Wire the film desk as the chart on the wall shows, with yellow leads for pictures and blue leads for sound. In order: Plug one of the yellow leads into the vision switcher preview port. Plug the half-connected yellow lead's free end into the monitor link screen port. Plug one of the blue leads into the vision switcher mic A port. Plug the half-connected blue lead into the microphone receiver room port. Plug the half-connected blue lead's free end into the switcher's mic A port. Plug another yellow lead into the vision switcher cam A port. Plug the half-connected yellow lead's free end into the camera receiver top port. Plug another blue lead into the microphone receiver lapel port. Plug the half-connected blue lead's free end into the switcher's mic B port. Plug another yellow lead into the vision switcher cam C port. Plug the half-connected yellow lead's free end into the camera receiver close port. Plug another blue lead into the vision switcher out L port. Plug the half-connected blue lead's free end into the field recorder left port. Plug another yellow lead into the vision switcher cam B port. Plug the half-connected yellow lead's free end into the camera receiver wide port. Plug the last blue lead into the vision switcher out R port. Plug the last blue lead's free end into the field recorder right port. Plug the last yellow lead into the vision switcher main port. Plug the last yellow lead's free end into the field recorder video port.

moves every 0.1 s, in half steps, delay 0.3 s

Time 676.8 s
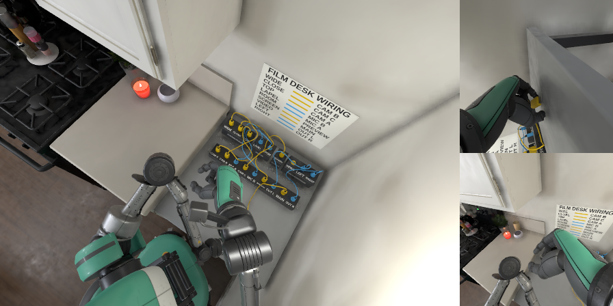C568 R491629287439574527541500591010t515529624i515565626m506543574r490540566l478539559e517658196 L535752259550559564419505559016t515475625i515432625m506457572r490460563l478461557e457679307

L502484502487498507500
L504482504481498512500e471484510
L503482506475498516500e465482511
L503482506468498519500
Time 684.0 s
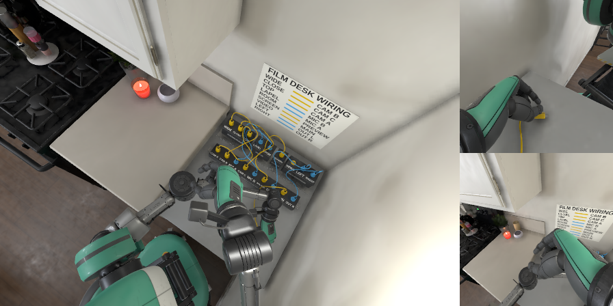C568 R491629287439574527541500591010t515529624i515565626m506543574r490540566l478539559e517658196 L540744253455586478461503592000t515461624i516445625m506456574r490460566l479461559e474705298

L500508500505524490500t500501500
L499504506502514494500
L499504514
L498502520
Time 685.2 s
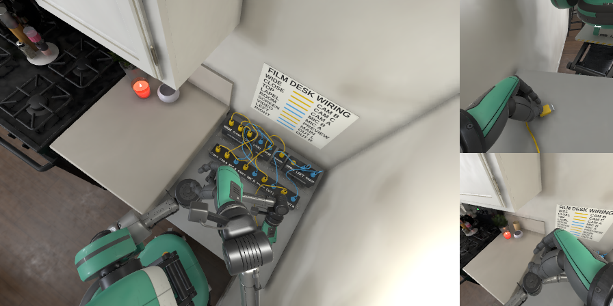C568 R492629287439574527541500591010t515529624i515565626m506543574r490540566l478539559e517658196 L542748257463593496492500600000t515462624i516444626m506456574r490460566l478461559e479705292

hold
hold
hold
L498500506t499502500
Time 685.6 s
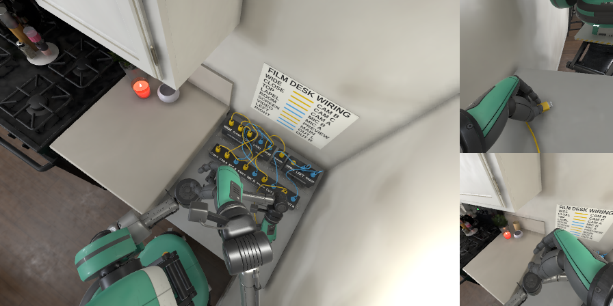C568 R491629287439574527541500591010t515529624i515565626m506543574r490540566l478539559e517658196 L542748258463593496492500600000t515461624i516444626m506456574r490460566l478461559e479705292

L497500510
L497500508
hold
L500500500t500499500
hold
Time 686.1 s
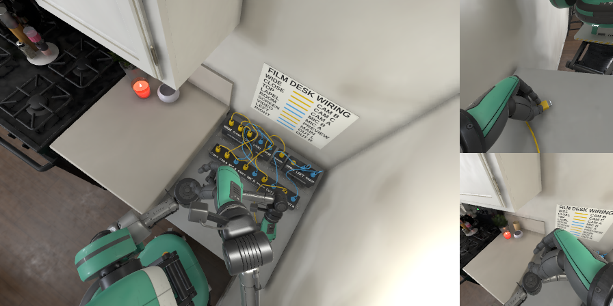C568 R492629287439574527541500591010t515529624i515565626m506543574r490540566l478539559e517658196 L541748260463593497492500600000t515462625i516444626m506456574r490460566l478461559e478705293

hold
hold
L500500500500494500500i499500499
L500500500500490500500t500502500i499498499
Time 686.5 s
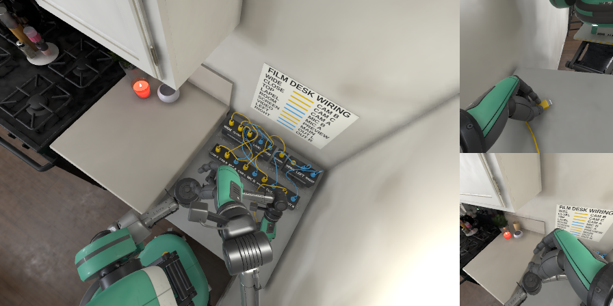C568 R491629287439574527541500591010t515529624i515565626m506543574r490540566l478539559e517658196 L541748260463593496492500600000t515462625i516444626m506456574r490460566l478461559e478705293

L498502502500492500500
Lt501503500
Li500499501
Lt500504500i499497501
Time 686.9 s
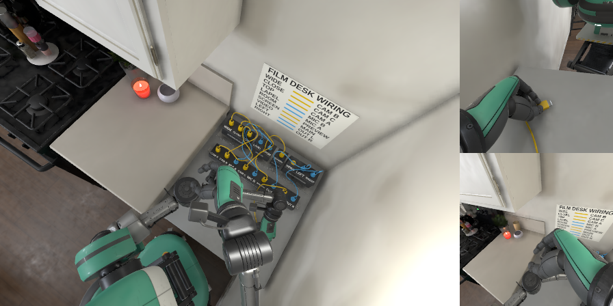C568 R492629287439574527541500591010t515529624i515565626m506543574r490540566l478539559e517658196 L541748260463593495488500599000t515462625i516444625m506456574r490460566l478461559e477706294

Li500498500
L500502500t500502500i500498500
hold
Lt500501500i499497500
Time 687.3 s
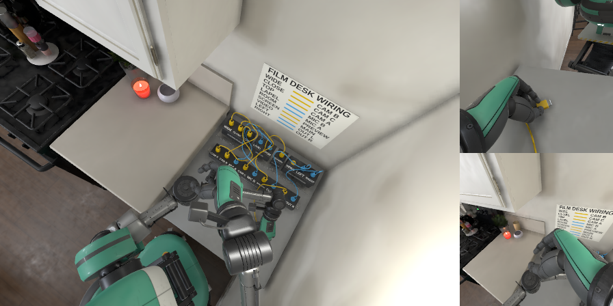C568 R492629287439574527541500591010t515529624i515565626m506543574r490540566l478539559e517658196 L541749260463593495487500599001t515465625i516442626m506456574r490460566l478461559e477706294

hold
L500504500t500502500i499496500
Lt500503500i499495500
L500506500t500502500
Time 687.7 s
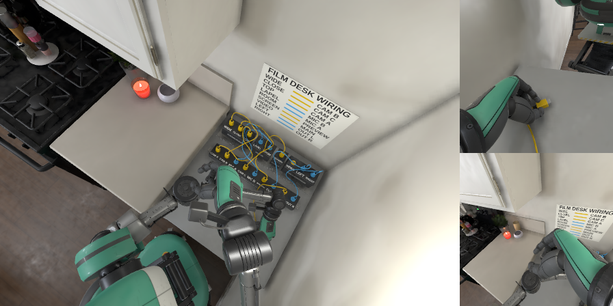C568 R491629287439574527541500591010t515529624i515565626m506543574r490540566l478539559e517658196 L541749260463593495487500599004t515467624i516440625m506456574r490460566l478461559e477706294

hold
L500504500
Li500501500
Li500502500
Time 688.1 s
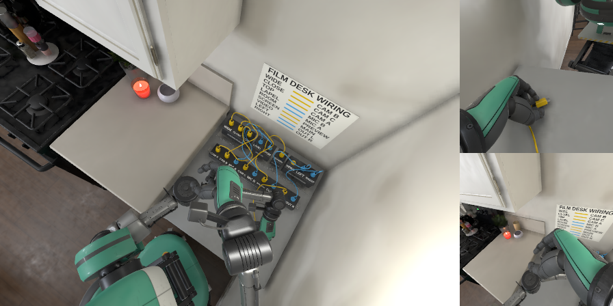C568 R491629287439574527541500591010t515529624i515565626m506543574r490540566l478539559e517658196 L541750260463593495487500599010t515470624i515434625m506456574r490460566l478461559e477706294

hold
hold
hold
L500494498
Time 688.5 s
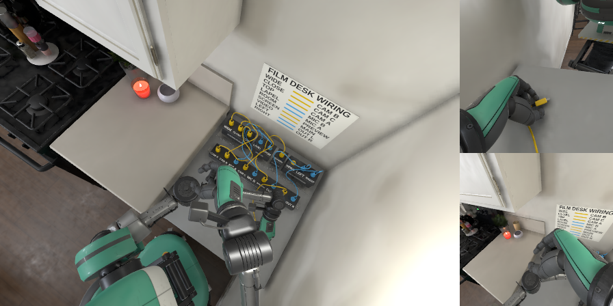C568 R492629287439574527541500591010t515529624i515565626m506543574r490540566l478539559e517658196 L541750260463593495487500599010t515470624i515435625m506456574r490460566l478461559e477707294

L498490498e500488500
L498488500
L498488504
L497494508
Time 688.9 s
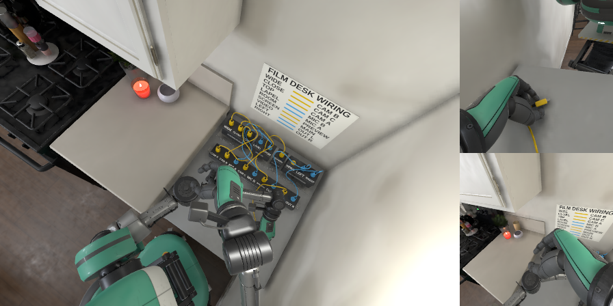C568 R492629287439574527541500591010t515529624i515565626m506543574r490540566l478539559e517658196 L541750260463593495487500599009t515470624i515436625m506456574r490460566l478461559e477706294

L499496510
L499500510
L499500508
hold
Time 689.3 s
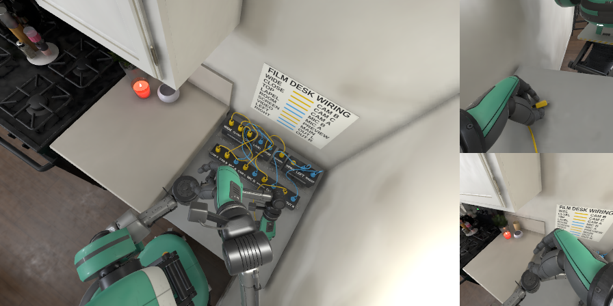C568 R491629287439574527541500591010t515529624i515565626m506543574r490540566l478539559e517658196 L541748261463593495487500599009t515470624i515436625m506456574r490460566l478461559e477705295

hold
Lt500497500i500503500
Lt500495500i501505500
Lt500495500i501505500
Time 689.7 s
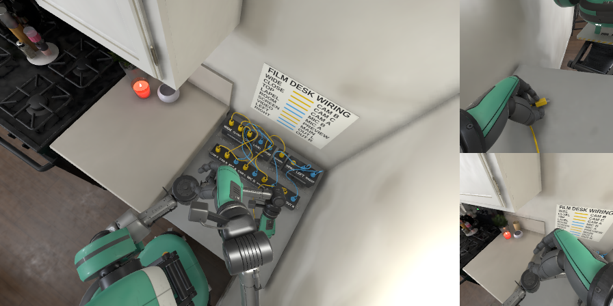C568 R492629287439574527541500591010t515529624i515565626m506543574r490540566l478539559e517658196 L541748262463593495487500599009t515470624i515436625m506456574r490460566l478461559e476705295

Lt500495500i501505500
Lt500497499i500503499
Lt501491497i501510497m500500498r500500498l501500499
Lt502484494i503516494m500500497r500500497l501500497
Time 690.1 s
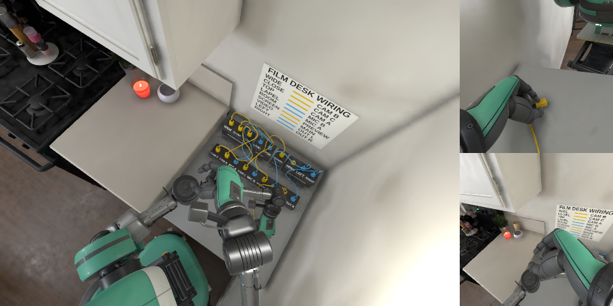C568 R492629287439574527541500591010t515529624i515565626m506543574r490540566l478539559e517658196 L541748262463593495487500599003t515466625i516440626m506456574r490460566l478461559e476705295

Lt502482493i503518493m500500497r500500497
Lm500500497r500500497l501500497
L498500498t499504502i499496502m500500503r500500503l500500503
L498500496t500502501i500498501m500500503r500500503l500500503
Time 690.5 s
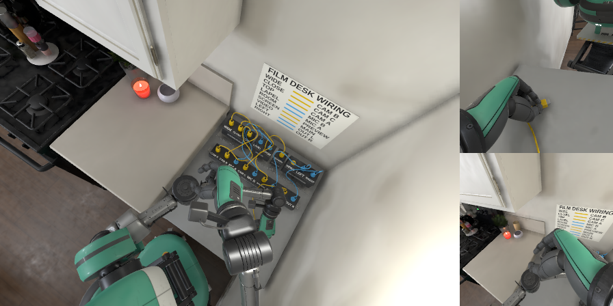C568 R492629287439574527541500591010t515529624i515565626m506543574r490540566l478539559e517658196 L541748262463593495487500599000t516459623i517448624m506456573r490460564l479461558e476705295

L501500494t501496499i501504499m499500500r500499500l500500501
L501500494t500502501i500498501m500500501r500500501l500500501
Li499497501r500500501
hold
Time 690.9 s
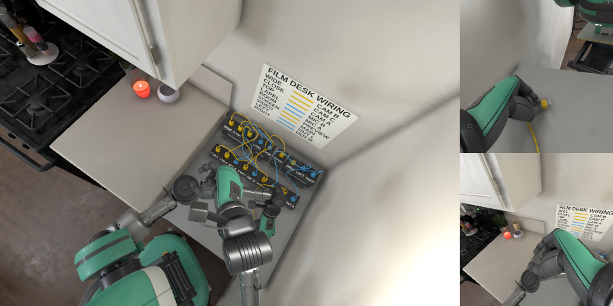C568 R491629287439574527541500591010t515529624i515565626m506543574r490540566l478539559e517658196 L541748262463593495487500599000t515461624i516446625m506457573r490460565l479461559e476705295

hold
hold
L500500500494500499500
L500500498490500499500
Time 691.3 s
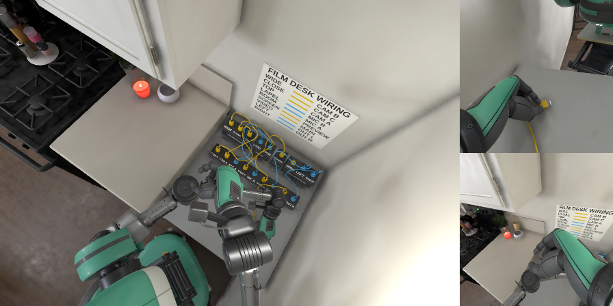C568 R492629287439574527541500591010t515529624i515565626m506543574r490540566l478539559e517658196 L541748261463593495487500599000t515462625i516445626m506457574r490460566l479461560e477705295

hold
L500500500
hold
hold
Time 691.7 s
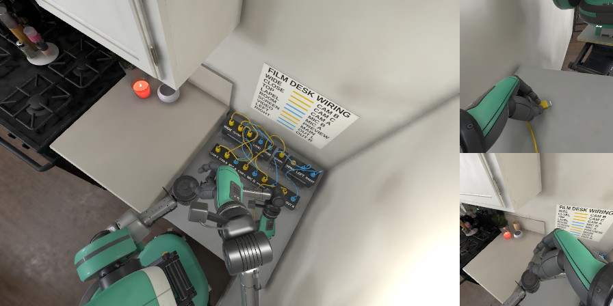C568 R491629287439574527541500591010t515529624i515565626m506543574r490540566l478539559e517658196 L541748261463593491487504599000t515463625i516444626m506457574r490460566l479461560e476706295

L500502500498500500500
L500504500494500499500
L500506500
L498506500
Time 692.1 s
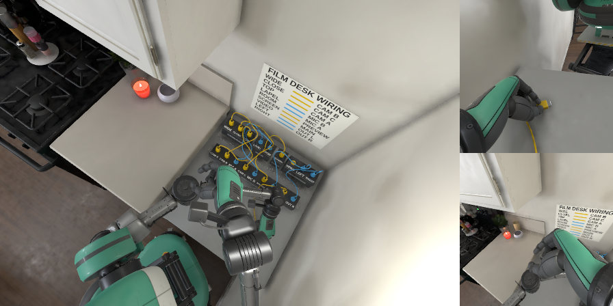C568 R491629287439574527541500591010t515529624i515565626m506543574r490540566l478539559e517658196 L541748261463593491487505599000t515463625i516444626m506457574r490460566l479461560e476706295

L498508498i500498500
Lt500502499i500496500
L500508498t500505499i499492500
Lt500505499i499491500
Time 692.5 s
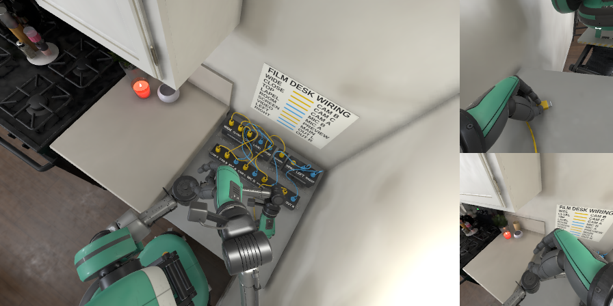C568 R491629287439574527541500591010t515529624i515565626m506543574r490540566l478539559e517658196 L541748261464592488487508599000t515463625i516445625m506457574r490460566l479461560e476707295

Lt499505500i498491501
L498506498i498492502
Lt500495499i500503499m500500499l500500499
Lt501492498i501507498m500500498r500500498l500500498
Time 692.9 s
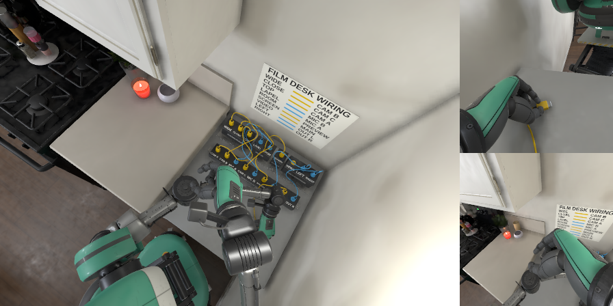C568 R491629287439574527541500591010t515529624i515565626m506543574r490540566l478539559e517658196 L541749261464592488487508599002t515466624i516442624m506456574r490460566l479461560e476707295

Lt501493499i501507498m500500497r500500497l500500498
Lm500500497l500500498
Lm500500497r500499498l501499498
Lm500500497r500499498l501499498
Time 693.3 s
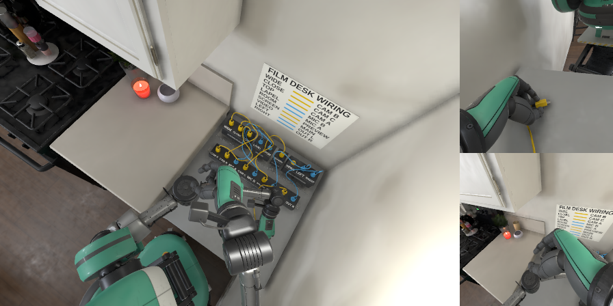C568 R492629287439574527541500591010t515529624i515565626m506543574r490540566l478539559e517658196 L541750260464592488487508599005t515466623i515437625m506456574r490460566l479461559e476707295

L500500500m500500497r500500497l500499498
Lm500500497r500500497l500500498
L496496502m500500497l500500498
L490488505t500496499r499499498l500499498
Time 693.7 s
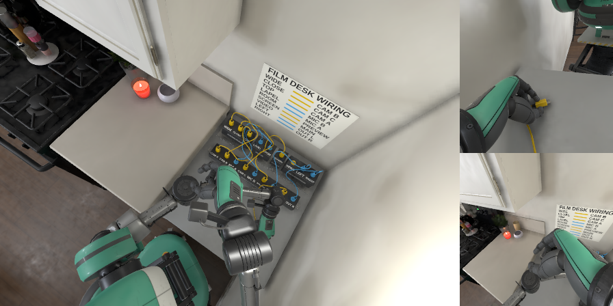C568 R491629287439574527541500591010t515529624i515565626m506543574r490540566l478539559e517658196 L541750260464592488487508599004t515466624i515438625m507456569r490459562l479460556e476707295

L477480510496494498500i500504499
L458480519490484495500
L442484525485476493500i501504499
L434488527481470492500t501496499i501504499r500499500e391512581
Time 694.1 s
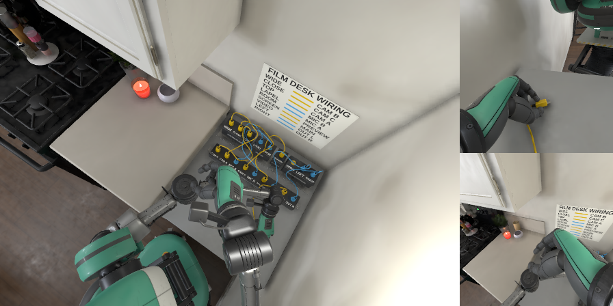C568 R492629287439574527541500591010t515529624i515565626m506543574r490540566l478539559e517658196 L540748261464592488486508599004t515466624i515438625m507456566r490459559l478459553e475707296

L432490524481470492500t501495499i501505499m500499499r500499499
L430494522481470492500t501494498i501507498m500499498r500499498l500500499
L430498520481470490500i501508498
L430502518483470493500t500493497i501509497l500500499
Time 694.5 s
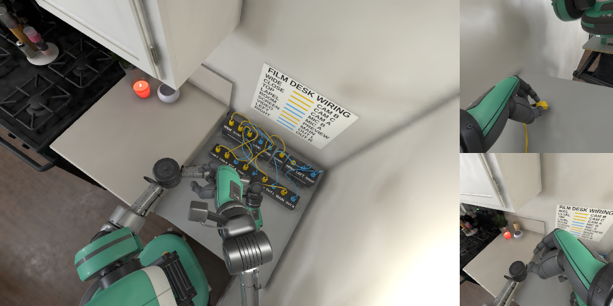C568 R491629287439574527541500591010t515529624i515565626m506543574r490540566l478539559e517658196 L528745266473592472470519593002t515464624i516439625m507456566r490458558l478459553e458709311

L428504516483470493500m500500499r500499499
L429506510481470492500t500493498i501508498
L431508504481470490500t500497500i501505499
L438512499481472490500t500498500i500504499m500500501r500500501
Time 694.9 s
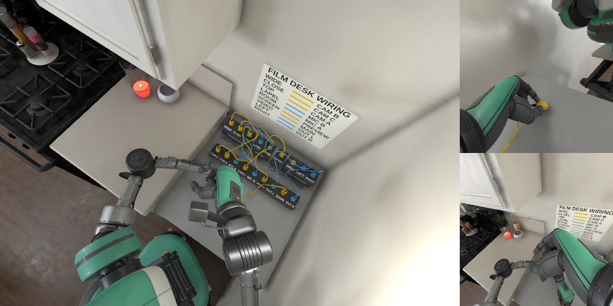C568 R492629287439574527541500591010t515529624i515565626m506543574r490540566l478539559e517658196 L516745269485590458454531583001t515463623i516439625m507455564r490458557l478459552e432712320

L450512494485476493500i500503499m500500502r500501502l501500501
L467510491490482497500t500497499i500504499m500501503
L481506492494490499500r500501502l501501502
hold
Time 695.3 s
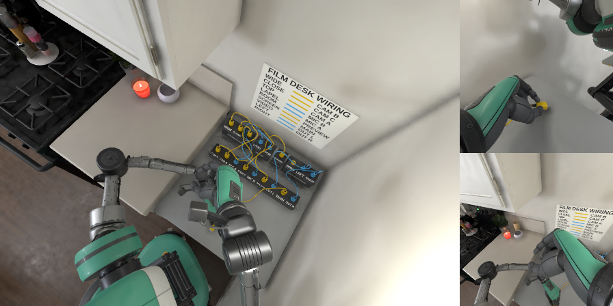C568 R491629287439574527541500591010t515529624i515565626m506543574r490540566l478539559e517658196 L501747269504583444439547564002t515464624i516439625m507455564r490457557l478459552e406712320

hold
hold
L500500500
L500502498
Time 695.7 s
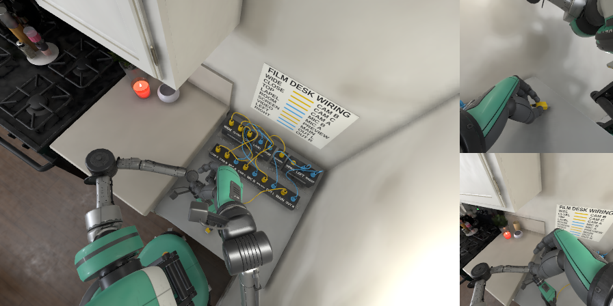C568 R491629287439574527541500591010t515529624i515565626m506543574r490540566l478539559e517658196 L497748268509580441436550558001t515464624i516439625m507456566r490458559l479460554e398711318

L498504498
L498506498
L498506498504500502500
L500504498506500504500
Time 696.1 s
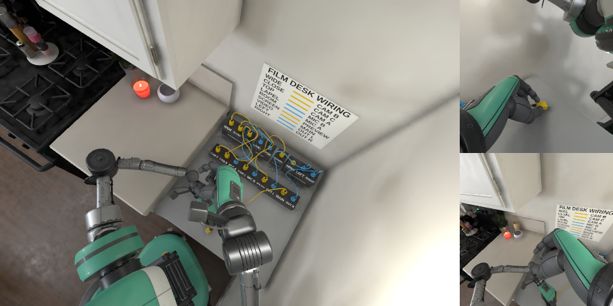C568 R491629287439574527541500591010t515529624i515565626m506543574r490540566l478539559e517658196 L497748268508580441436550559001t515464624i516439625m507456566r490458559l479460554e398711318

L500502498
L502500498503502506500t500498500i500502500
L504498496509502517500t500499500i500501500
L506494495512502527500t500501500i500499500
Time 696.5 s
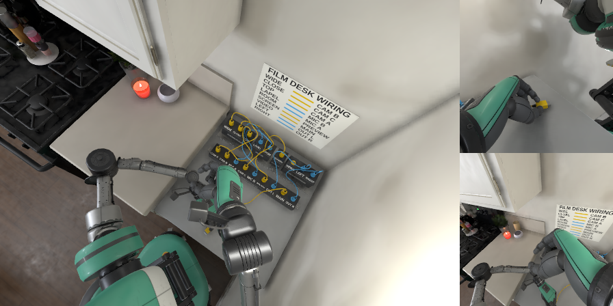C568 R491629287439574527541500591010t515529624i515565626m506543574r490540566l478539559e517658196 L497749267507582443435547560001t515464623i515439625m507456566r490458559l479460554e398711318

L508492497507502531500t500502500i500498500e539494509
L508494501503502530500t500503500i500497500
L510494503501502532500t500503500i500497500
L510494503501502534500t500507500i499495500m500500502r500500502l500500502
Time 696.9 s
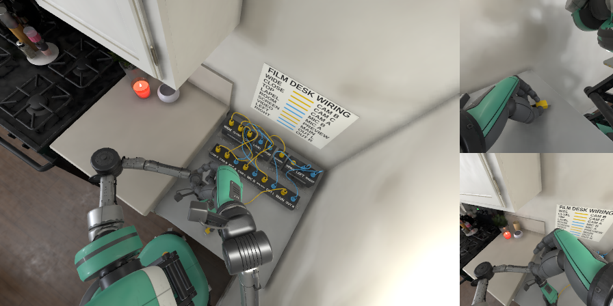C568 R491629287439574527541500591010t515529624i515565626m506543574r490540566l478539559e517658196 L498749267494585448430534563002t515464624i515438625m507456566r490458559l479460554e402711320

L512496503501502536500t500507501m500500505r500500503l500501504
L512498503501502534500i500497500m500500505r500499503l500501504
L510498503501502530500t500503500i500499500m499500505r500500502
L506498502502502524500m499500502r500500502l500500502
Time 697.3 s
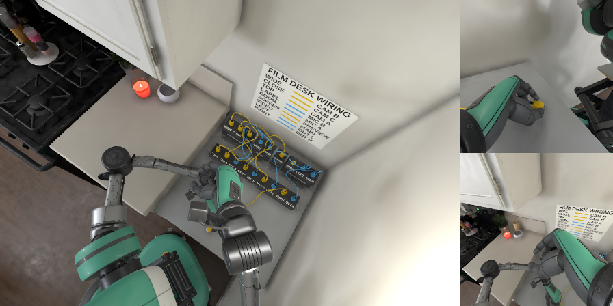C568 R491629287439574527541500591010t515529624i515565626m506543574r490540566l478539559e517658196 L499748267473581448425516564010t515470624i515434626m507456567r490458560l478460555e411711321

Lm500500502
Lr500501502l501500501
hold
hold
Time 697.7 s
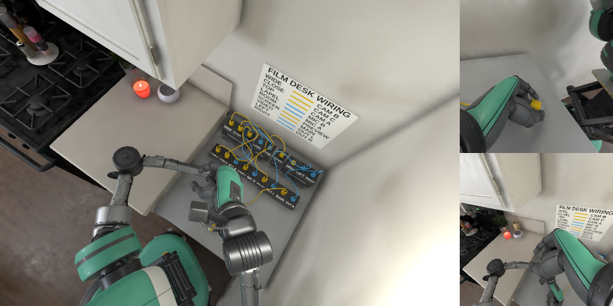C568 R492629287439574527541500591010t515529624i515565626m506543574r490540566l478539559e517658196 L500747268458575449424501565015t515474624i515432626m506456573r490458563l478461558e421711322

L502500498511506489500r500501501
L502500494520514480500
L503498492524518476500
L502498494524518476500
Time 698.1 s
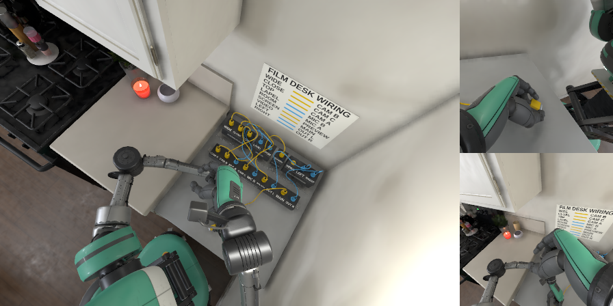C568 R491629287439574527541500591010t515529624i515565626m506543574r490540566l478539559e517658196 L500747268457575450424500565015t514474624i515432626m507457574r490459565l479461559e421711322

L504500494518524479500e516488499
L506502495509532485500
L506504497507538491500
L506504497507538491500
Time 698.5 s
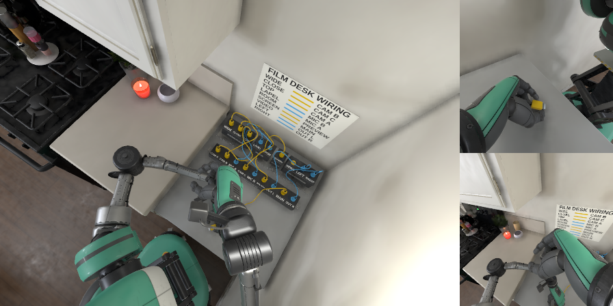C568 R491629287439574527541500591010t515529624i515565626m506543574r490540566l478539559e517658196 L501748268466589469433500575015t514474624i515432626m507457574r490460566l479461559e422709322

L508502497507538491500
L506502497505534490500
L502500496502522494500
L500500498
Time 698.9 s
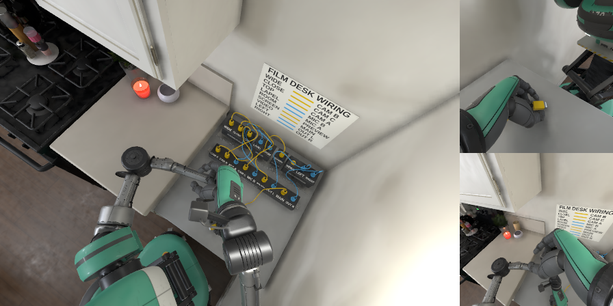C568 R492629287439574527541500591010t515529624i515565626m506543574r490540566l478539559e517658196 L503749268467593483455500590015t514474624i515432626m507457574r490460566l479461559e429709321

hold
hold
L504500498501504492500
L506500499501510484500
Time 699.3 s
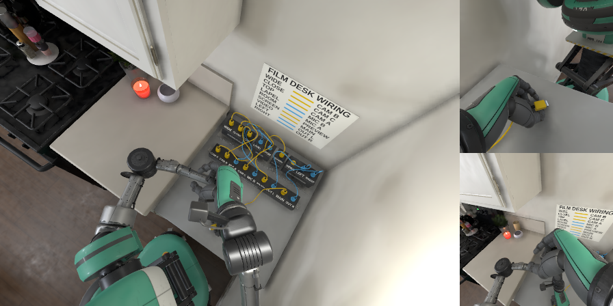C568 R492629287439574527541500591010t515529624i515565626m506543574r490540566l478539559e517658196 L503749267468594490468500595015t514474624i515432626m507457574r490460566l479461559e434709320

hold
L502500500
hold
L500500500t500496501i500506500
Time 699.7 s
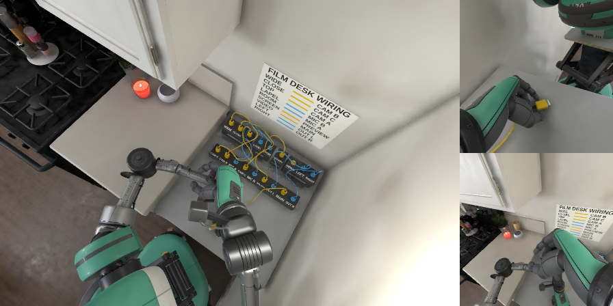C568 R492629287439574527541500591010t515529624i515565626m506543574r490540566l478539559e517658196 L504749267474596491472501596015t514474624i515432626m507457574r490460566l479461559e434710320

hold
Lt500495500i500506500
Lt501494500i501506500
Lt500498499i500502499
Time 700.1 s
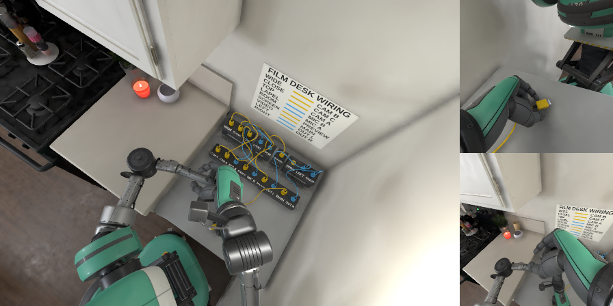C568 R492629287439574527541500591010t515529624i515565626m506543574r490540566l478539559e517658196 L505749267474596491472501596012t515472625i515435626m507457574r490460566l479461559e434710320

Lt501487496i502513495m500500499r500500499l500500499
Lt503475491i505524490m500500497r500500497l500500497
Lt504467486i506530486
L500496500t505469486i501530485m500500497r500500497l501500497
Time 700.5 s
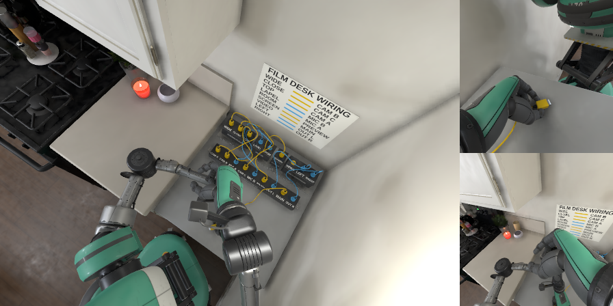C568 R491629287439574527541500591010t515529624i515565626m506543574r490540566l478539559e517658196 L504749267474596491472501596008t515470625i515438626m507456574r490460566l479461559e434710320

L500490500t510471487i497530484m500500497r500500497
L500484500500500498500t513470487i503530485m500500497r500500497l501499498
L500478498t513468486m500500497r500500497l500500498e498486502
L500476500
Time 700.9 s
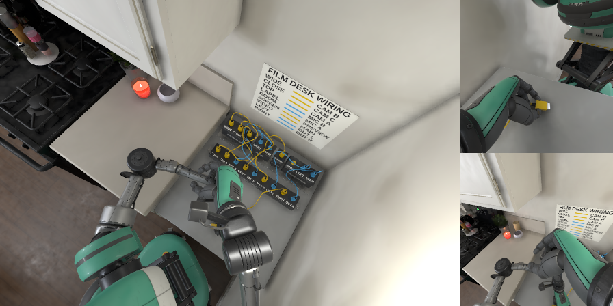C568 R491629287439574527541500591010t515529624i515565626m506543574r490540566l478539559e517658196 L505749267474596491472501596004t509467623i517440625m507456570r490460562l479461556e434710320

L500478500t507467485i505529486m500500497r500499497l500500498
L500484500
Lt503468486m500500497l500499498
hold
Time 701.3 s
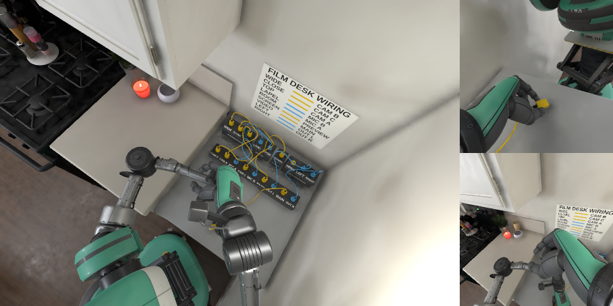C568 R491629287439574527541500591010t515529624i515565626m506543574r490540566l478539559e517658196 L505745267475596491472501596005t518468624i516440625m507456567r490460559l479461554e434707320

Lm500499498r499499499l500499499
hold
L502490502500498498500
L507476509497494492500t502468486r500498499l500499500
L519458518493490483500
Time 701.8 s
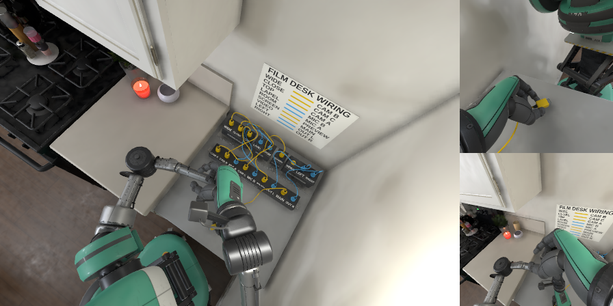C568 R491629287439574527541500591010t515529624i515565626m506543574r490540566l478539559e517658196 L505743267475596491472501596005t518468624i516440625m507456563r490459557l478459551e434707320

L534442531492486477500
L547434542494484473500
L558434551496482472500e498482500
L568442556498482472500e506482499
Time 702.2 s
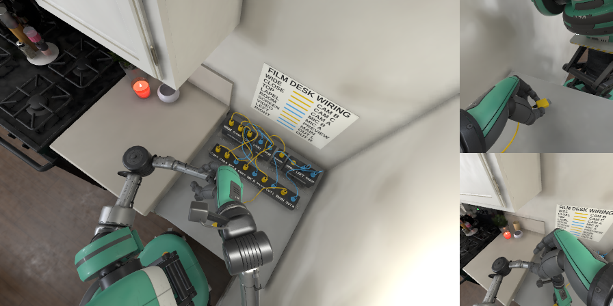C568 R491629287439574527541500591010t515529624i515565626m506543574r490540566l478539559e517658196 L508737270483598487467507594006t517468624i516440625m507455562r490457556l478458551e432706321

L573448558503482470500e514486497
L575458561507482470500e516490497
L577462563509482471500e520490496
L579470565510482473500t501468486e529492492
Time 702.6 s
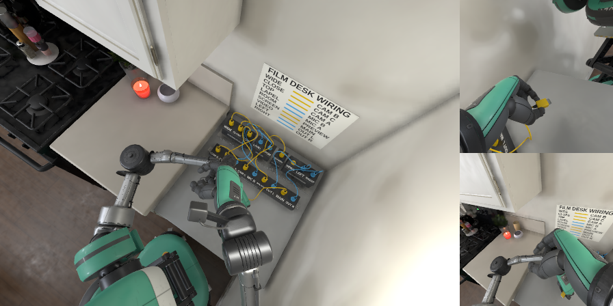C568 R491629287439574527541500591010t515529624i515565626m506543574r490540566l478539559e517658196 L521724281505599484458516589006t517468624i516440625m507455562r490457556l478458551e431703321

L581474563512482473500e533492491
L581480561516482473500e533492491
L581486563518482475500e537492489
L583488565520482478500e541490485
